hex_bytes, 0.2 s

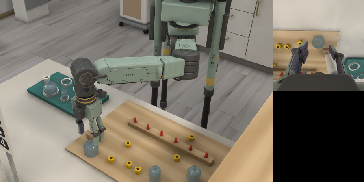R -155 787 852, 0 100 0, -80 0 59, 66. Camera 883, 0 58 81, 100 0 0

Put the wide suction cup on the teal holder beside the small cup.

8007FF86880080080073A
